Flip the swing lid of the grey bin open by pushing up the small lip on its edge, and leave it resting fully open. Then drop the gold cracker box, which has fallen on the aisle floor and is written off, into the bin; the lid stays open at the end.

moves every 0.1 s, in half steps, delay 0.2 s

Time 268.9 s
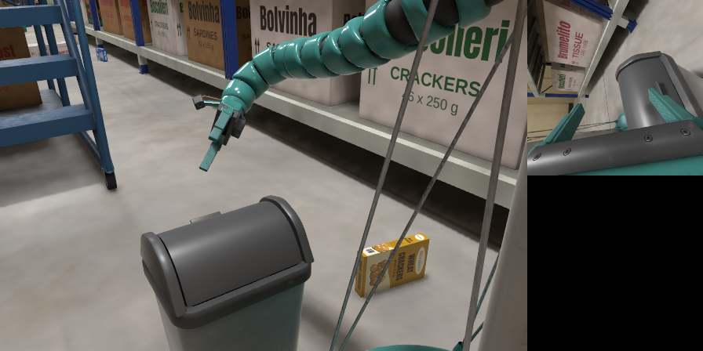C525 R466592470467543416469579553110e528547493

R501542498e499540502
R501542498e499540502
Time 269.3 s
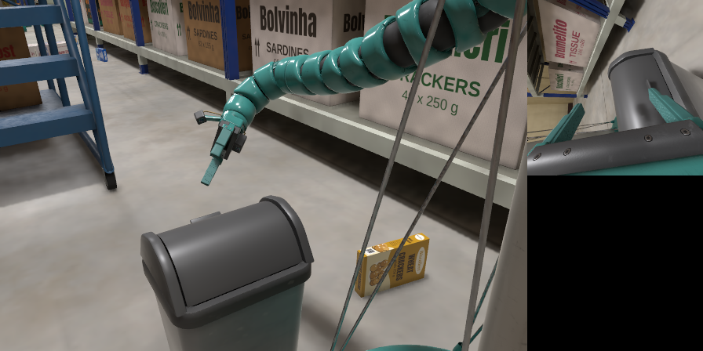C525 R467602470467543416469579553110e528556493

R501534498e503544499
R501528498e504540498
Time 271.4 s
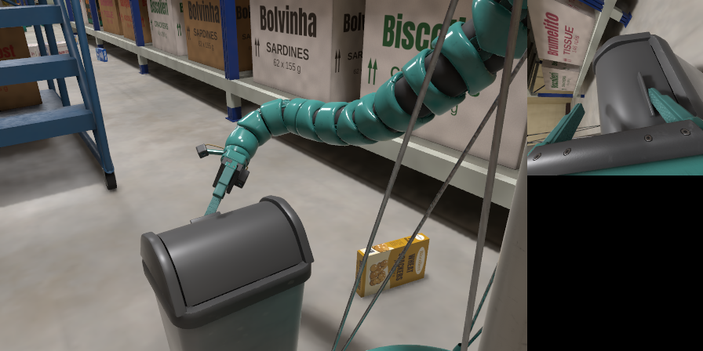C525 R467617459467544417469578554110e535579484

R499470502508500506500
R500470500508500506500
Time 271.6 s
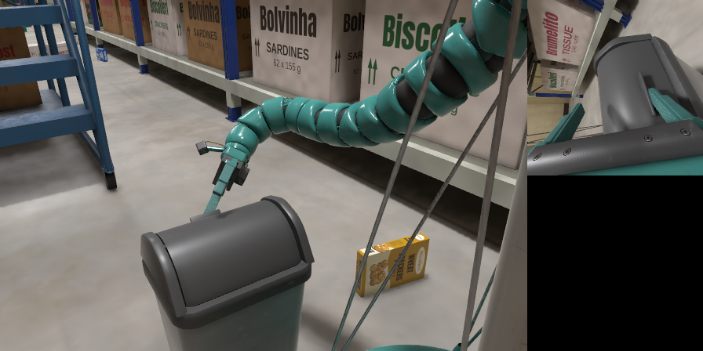C525 R467615459467546418468576556110e536578484

R499468497508500506500
R501466496510500507500
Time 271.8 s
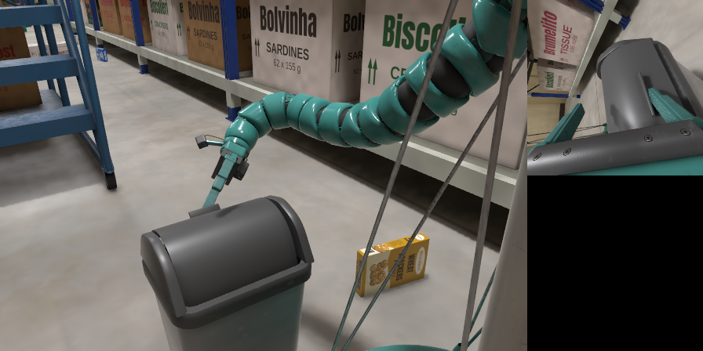C525 R467611459465548419466574559110e537578484

R503466492510498507500
R504464491510498507500
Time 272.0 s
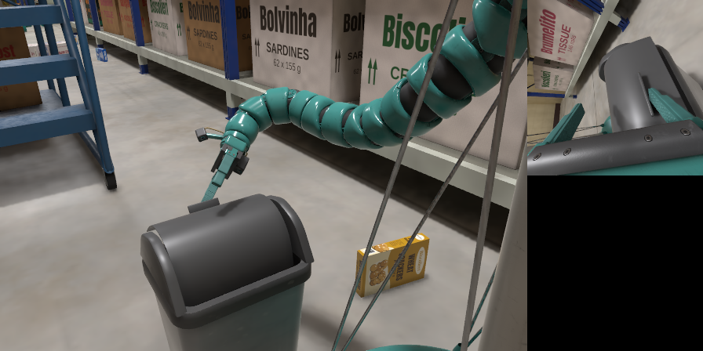C525 R467608459464550421465571561110e538578484

R506464487508500506500
R507466486510500507500e520490499
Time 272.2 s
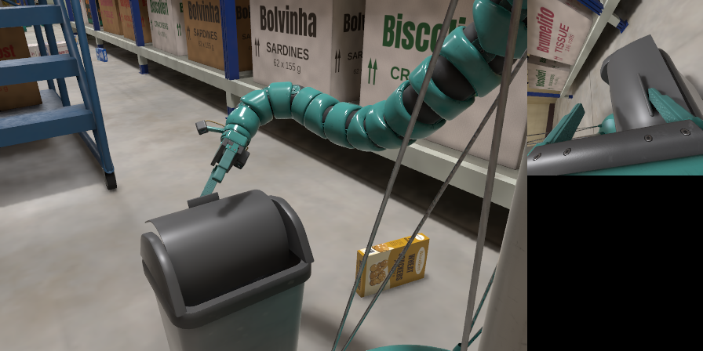C525 R468604458463553423463567564110e540577483

R508470484508500506500e522486503
R508472481508498506500e521486502
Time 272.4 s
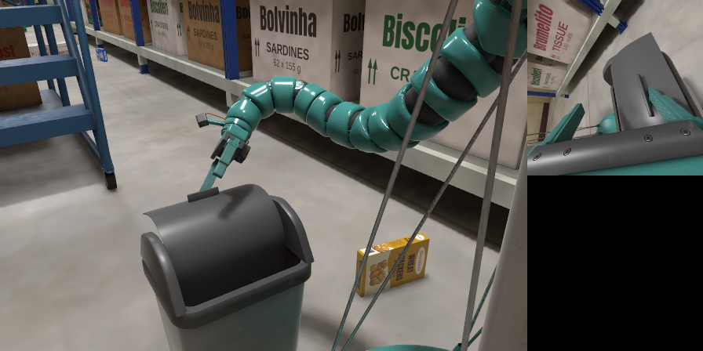C525 R468601457462555426462564567110e542576483

R509476482507498504500e517490499
R509480482507498504500e517490499
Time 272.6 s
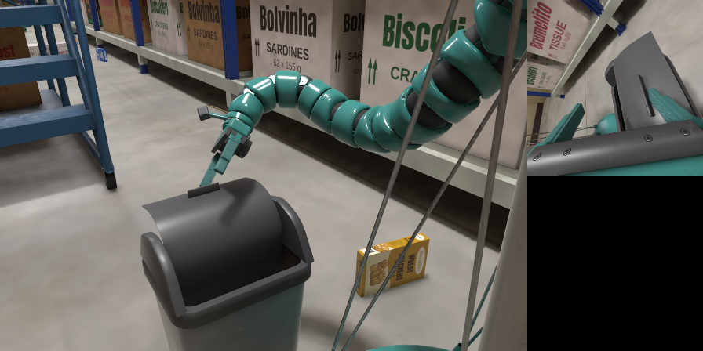C525 R469598456461557428460560569110e544575483

R508482484505500503500e516490501
R507486486e512490501
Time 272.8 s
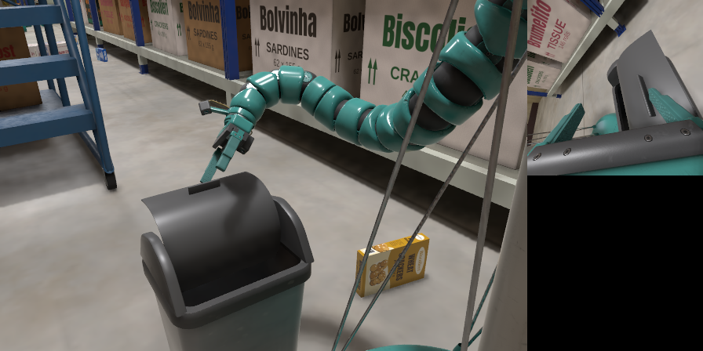C525 R470595454460558429459558571110e546574483

R504490491499500502500e509492501
R502490494
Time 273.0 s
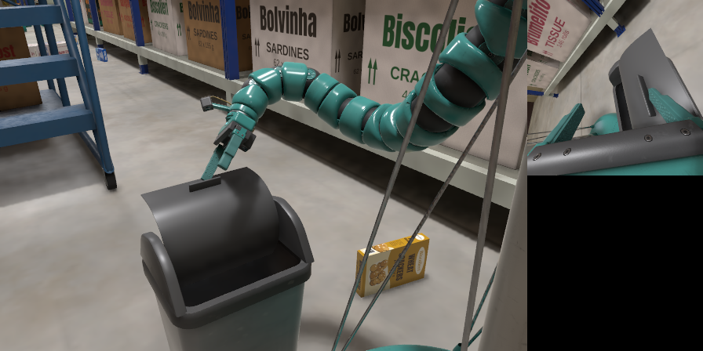C525 R471594453459559431458556572110e547572483

R499490497
R497486501
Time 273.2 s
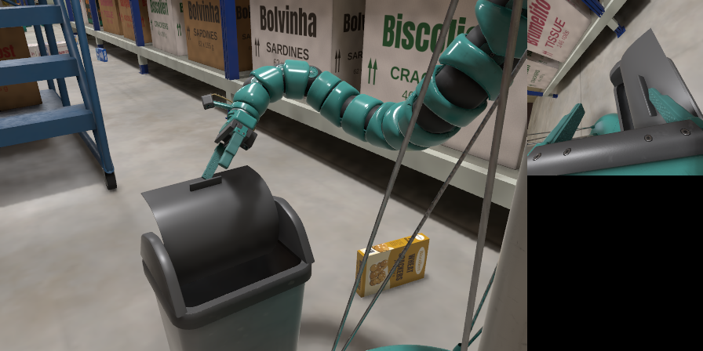C525 R471593452459559430458555572110e548572483

R500480500
R501474498
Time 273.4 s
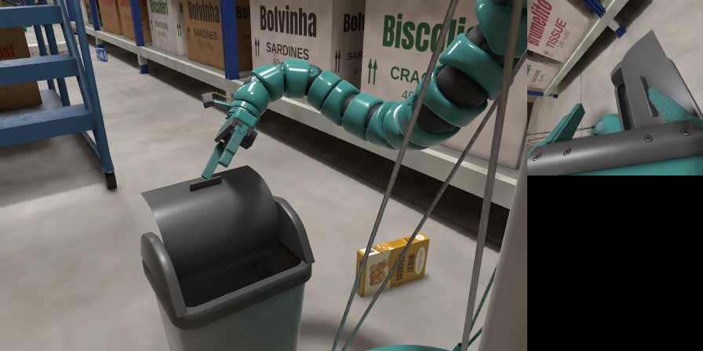C525 R471592452459559430458556572110e548571483

R498482499
R498492499
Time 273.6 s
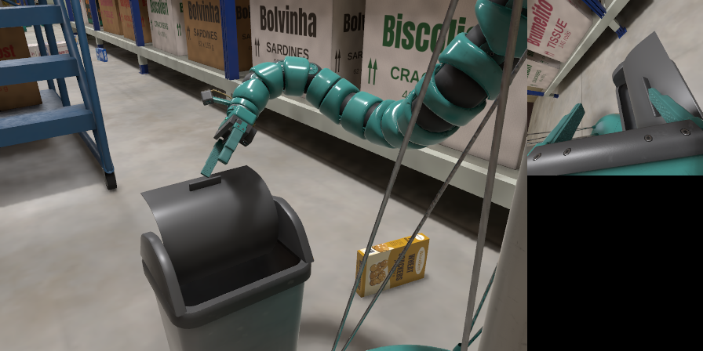C525 R471589452459558430458556572110e547570484

hold
hold
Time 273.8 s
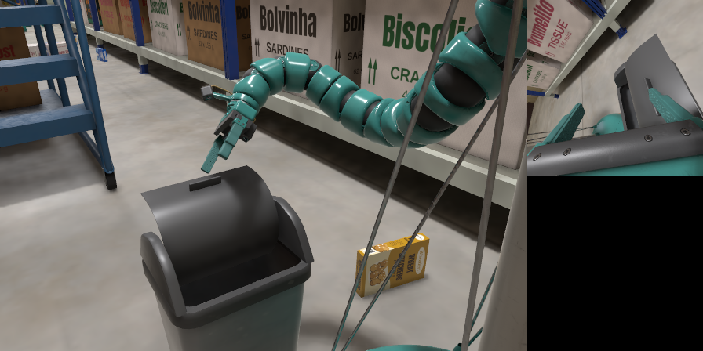C525 R471588452459558430458556571110e547569484

R502492504503500499500
R509486511504500498500
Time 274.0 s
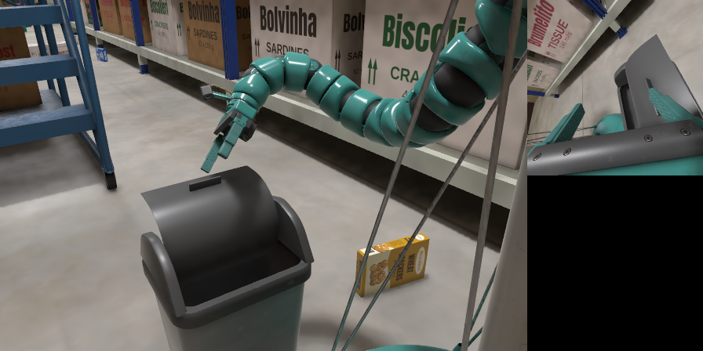C525 R471588452459558430458556571110e547569484

R521482526511500495500e516462520
R533486544518498495500
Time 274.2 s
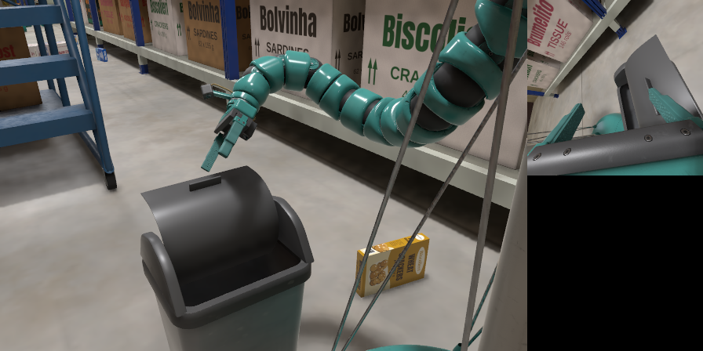C525 R472586453459560431458555572110e547568485

R545496562527498496500
R555508575532500495500
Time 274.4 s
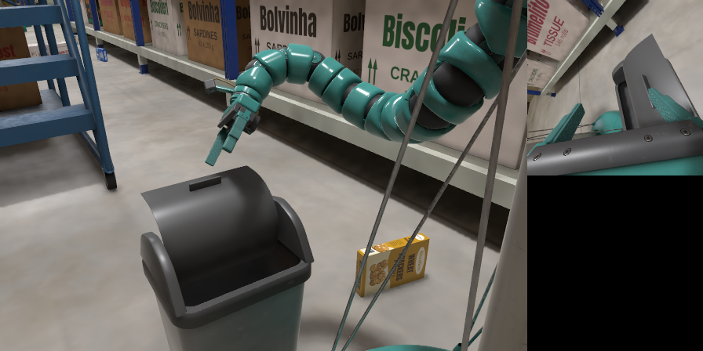C525 R475585458460564435459551575110e550563488

R561516582536500493500
R563520583539500492500
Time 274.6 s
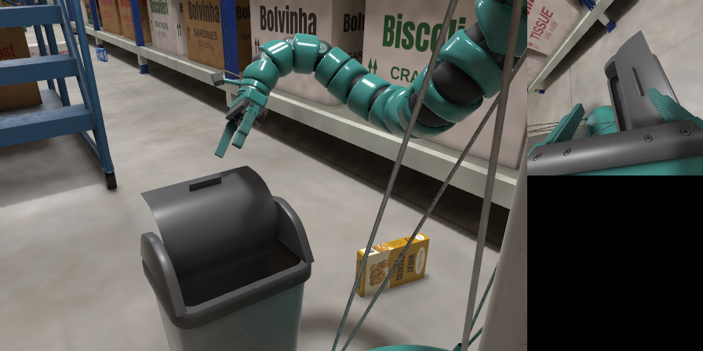C525 R481586466461572443460543581110e555560490

R562522587539502492500
R563520585538500494500
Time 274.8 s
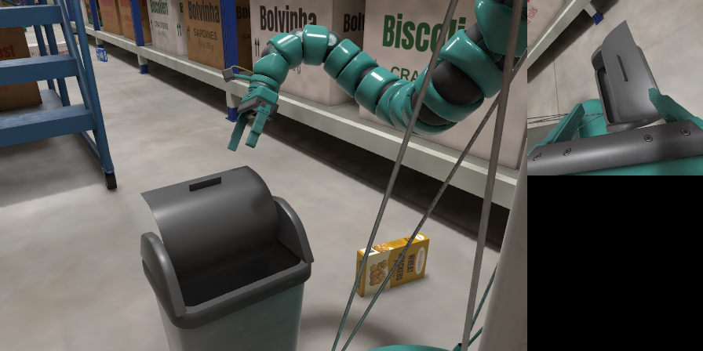C525 R488588475463580453461532586110e560557492

R562520587538500494500
R563522585539500492500
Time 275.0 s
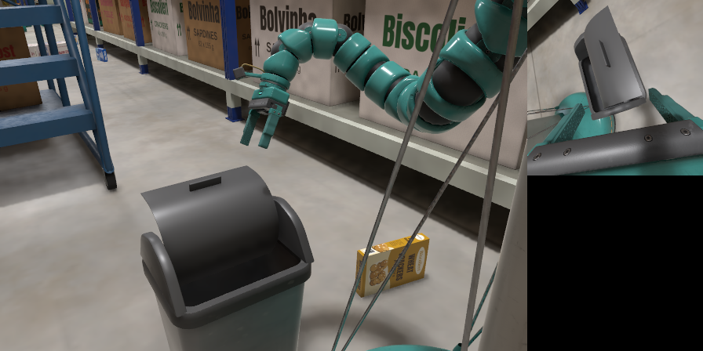C525 R494590484465587465462521590110e566554494

R565524582537500491500
R568530574532500488500
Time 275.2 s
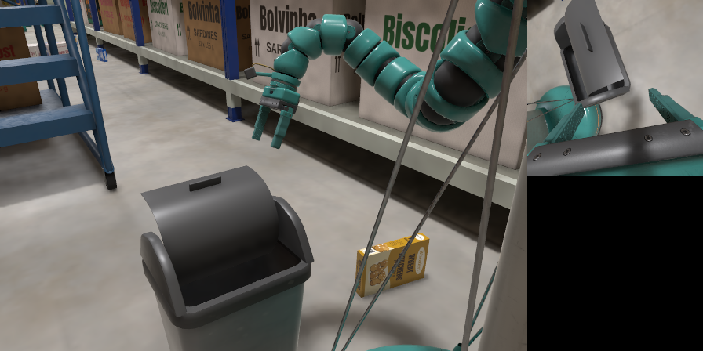C525 R501593494467592477462509592110e572552494

R576542563526502483500
R584552551519502479500
